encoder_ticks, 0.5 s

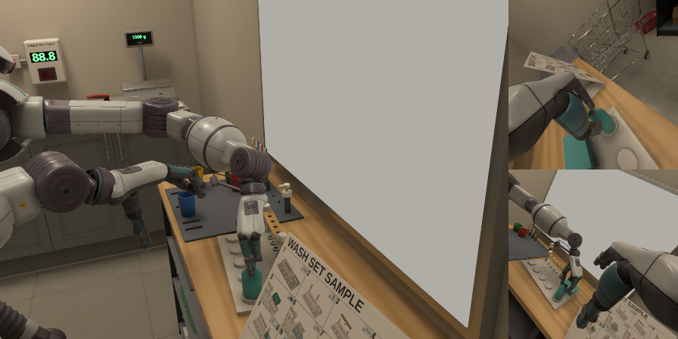R joints 117 102 -82 132 99 -30 -4, 568 -373 349, 39 25 -88, 75 46 47, 119, tips 21 -14 152, 30 130 154, 6 130 154. L joints 111 11 -93 74 110 -52 -42, 741 -226 117, 0 -4 -100, 10 99 -3, 21, tips 22 -30 153, 22 -87 154, 9 -54 84. Torso joints 434. Base. Camera 613 -1239 762, 14 92 -36, 98 -17 -5
3374,3213,1111,3547,3175,1705,1999,119,21,-14,152,30,130,154,6,130,154,3308,2178,985,2893,3298,1458,1567,21,22,-30,153,22,-87,154,9,-54,84,434,0,0,2048

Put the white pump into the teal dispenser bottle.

3374,3213,1111,3547,3175,1705,1999,119,21,-14,152,30,130,154,6,130,155,3311,2179,988,2896,3298,1454,1570,23,21,-28,153,22,-89,154,9,-54,93,434,0,0,2048
